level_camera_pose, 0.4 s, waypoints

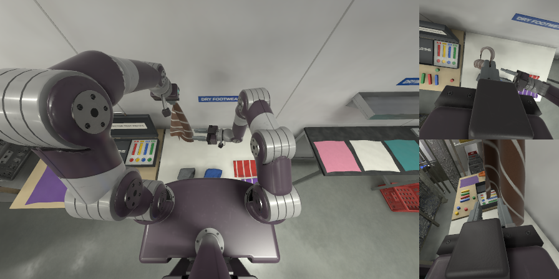R -78 656 409, -97 19 15, 15 0 99, 36. L -166 454 458, 0 89 45, 100 0 0, 2. Base. Head 0 60. Camera 1850, 0 87 50, 100 0 0
R481664352403519515515500599036 L458613365500589545600500500002 B500500500 E500500

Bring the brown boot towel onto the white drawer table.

R467666352404517524524500597036 L458613364500589545600500500000
